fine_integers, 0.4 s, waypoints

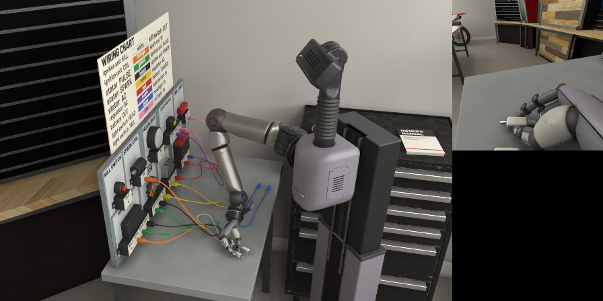R 304 -90 12, -10 73 -68, 99 14 0, 0, tips 11 31 103, 19 49 106, 5 37 53, -8 35 48. Base. Camera 836 1043 1122, -35 -80 -49, -91 40 -1
30446,-9031,1218,-15965,-18349,-6961,0,1068,3100,10326,1912,4882,10564,532,3710,5335,-824,3486,4825,0,0,0

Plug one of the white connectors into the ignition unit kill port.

30425,-9023,1208,-15964,-18354,-6963,0,1417,4802,9624,1627,2961,9656,532,3812,5258,-819,3490,4807,10,-5,3
